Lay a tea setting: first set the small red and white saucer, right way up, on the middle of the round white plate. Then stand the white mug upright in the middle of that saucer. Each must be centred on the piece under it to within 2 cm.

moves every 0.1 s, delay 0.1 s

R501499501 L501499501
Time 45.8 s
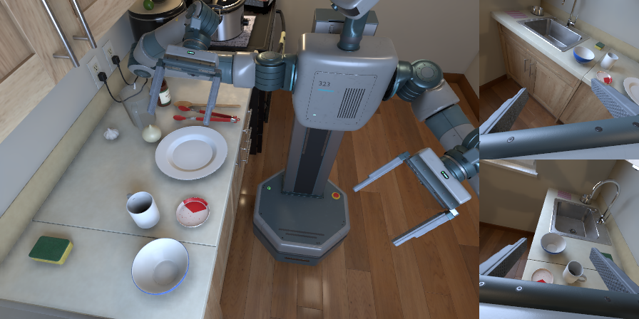C549 R457617383479551417402489518128e414631477 L569646330419550469448464578128e679676356

R504499493499499499500
R508500481497498496500
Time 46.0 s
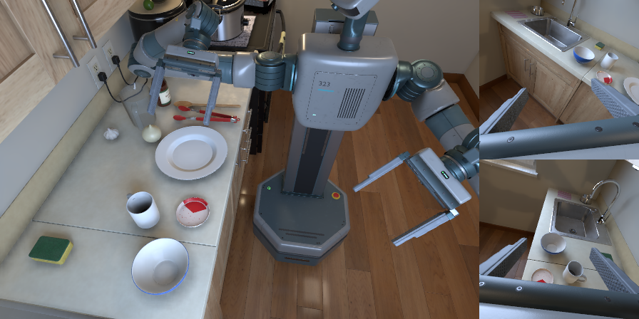C549 R457617383479551417402489518128e414631477 L569646330419550469448464578128e679675356

R513501465494495493500
R517503452490492491500
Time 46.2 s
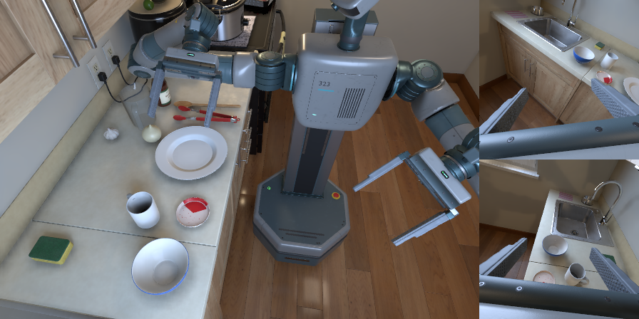C549 R458617380481550415402492517128e413632476 L569646331419550469448464578128e679675356

R516506450486489490500
R512509456483487490500
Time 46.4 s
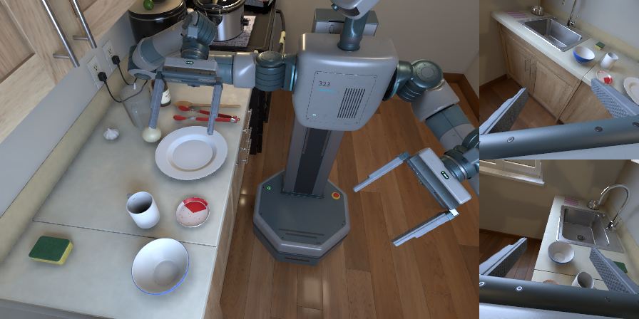C549 R461619369490545411401499511128e413633475 L569646330419550469448464577128e679675356

R506510468481486491500
R502511479480485492500
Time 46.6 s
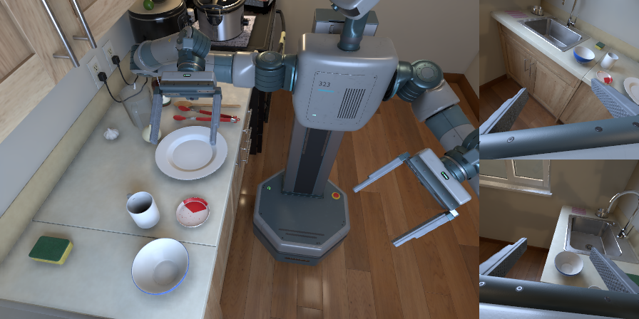C549 R462620363496538408400504506128e414633479 L569646330419550469448464578128e679675356

R499512488480484494500
R498514493480483495500
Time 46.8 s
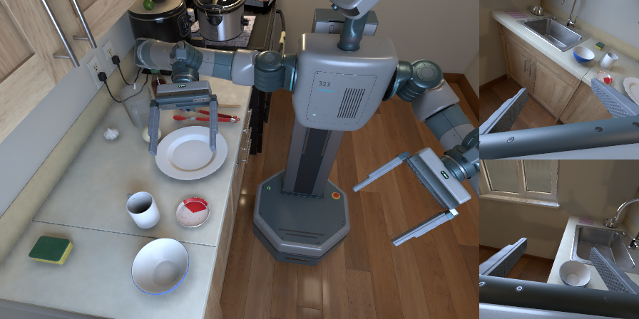C549 R462622359505528404400509497128e415632489 L569645331419550469448464578128e679675356

R496515497481483497500
R495515500482482497500
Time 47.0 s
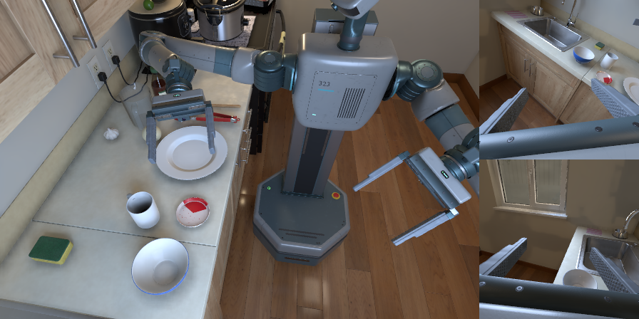C549 R461625358518514403402510484128e419631501 L569646331419550469448464578128e679675356

R495514502484483498500
R496512502486484499500
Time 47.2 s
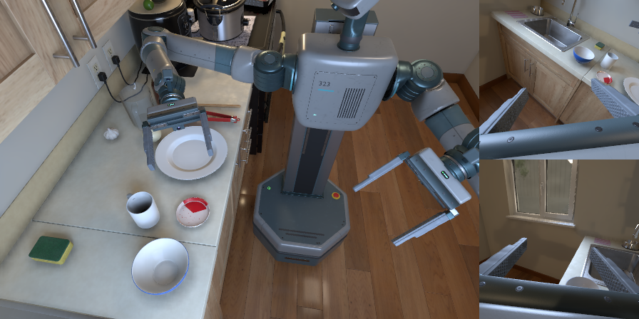C549 R460628358528504404404509473128e420629505 L569646330419550469448464578128e679675356

R497510502488485500500 L502499501
R498510501488484500500
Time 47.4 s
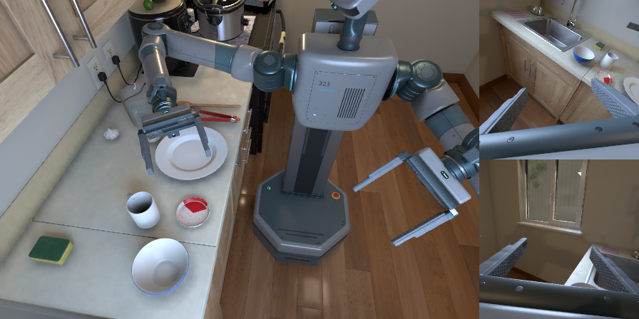C549 R459630358536497407407507464128e420626504 L569646331419550469448464578128e679675356

R498512501488482500500
R498515500488479500500
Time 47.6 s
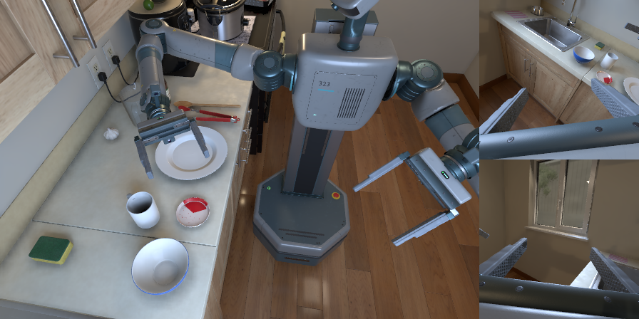C549 R459632358545491411411504455128e420624501 L569646330419550469448464578128e679675356

R498518500488478501500
R501521498490477502500
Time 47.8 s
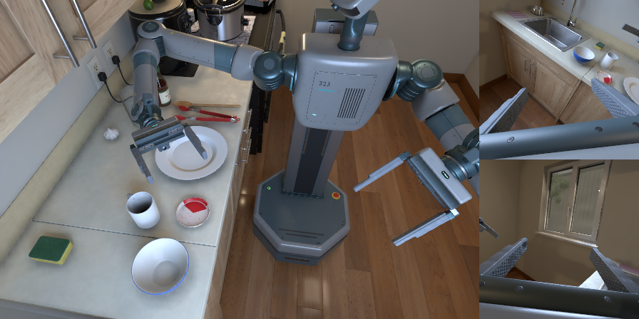C549 R458635357555486418417500444128e418626496 L569646330419550469448464578128e679675356

R504523496493476504500
R508526492498477507500
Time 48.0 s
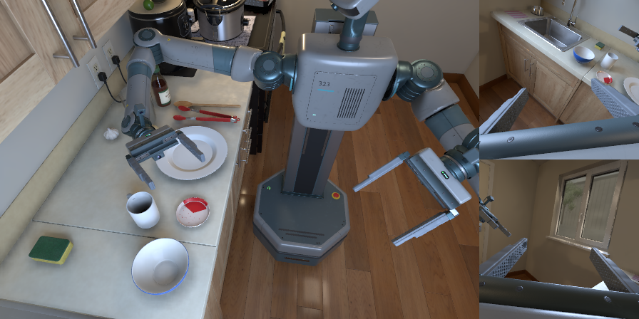C549 R458638357566483427425495434128e416630489 L569646330419550469448464578128e679675356

R513528487504480511500
R516528484510486514500
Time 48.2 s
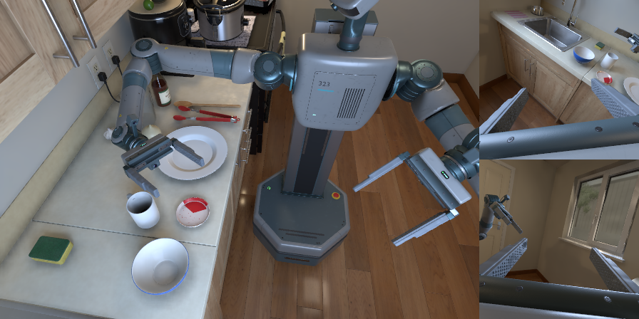C549 R459643355576487436435492424128e414635482 L569646330419550469448464578128e680675356

R518526482514492516500
R517524484517498517500
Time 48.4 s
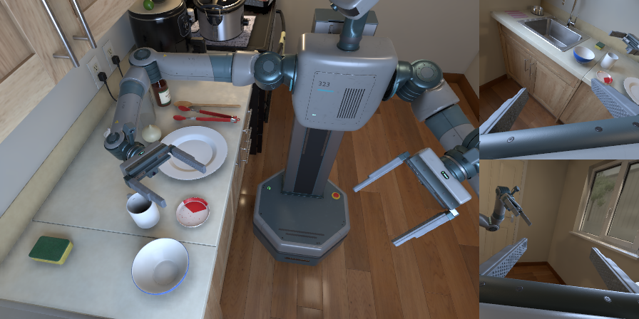C549 R461647352580495440440492421128e414638479 L569646330419550469448464577128e680675356

R515522485518502518500
R513521488518506518500
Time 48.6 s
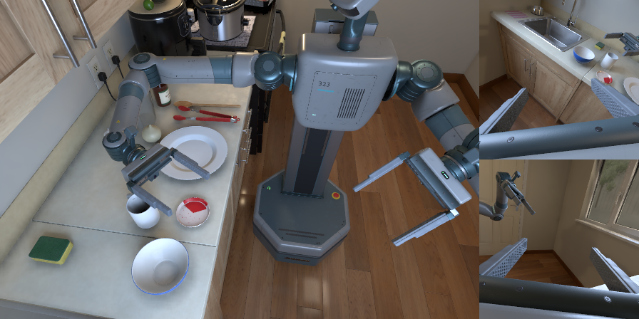C549 R465652349580512441441496419128e413641474 L569646330419550469448464578128e680675356

R510520490517508517500
R508520494517511516500
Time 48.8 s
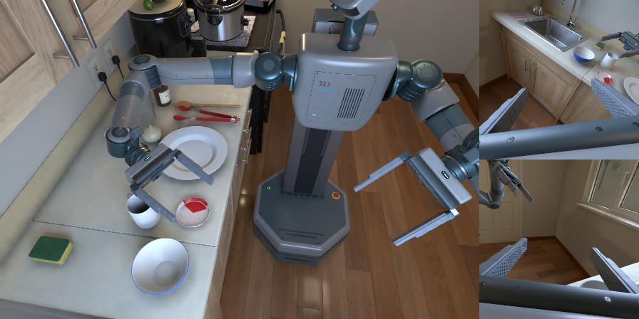C549 R467656347576526440439498421128e413641473 L569646330419550469448464578128e680675356

R505520497517512515500
R501520501516514515500
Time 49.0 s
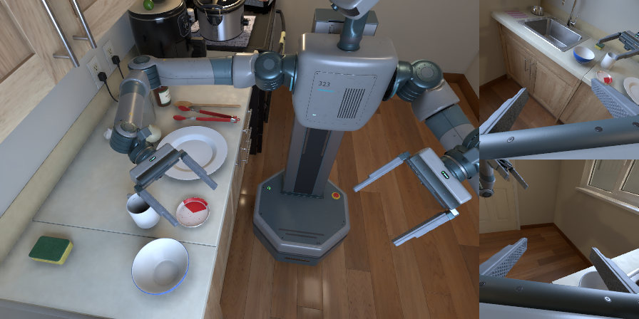C549 R468659346570538439434500425128e413640472 L569646330419550469448464578128e680675356

R498521504516515514500
R495522508515516513500
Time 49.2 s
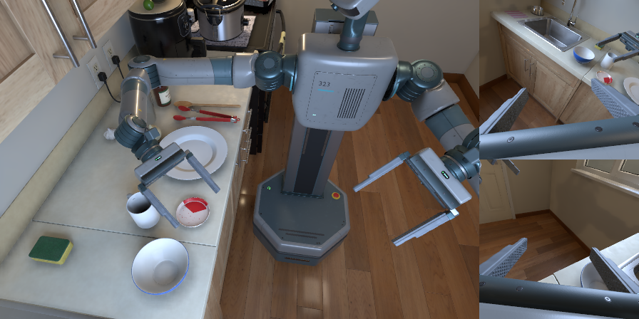C549 R468662346563546438430501429128e413640472 L569646330419550469448464578128e680675356

R494523511515517511500
R491524516514518510500
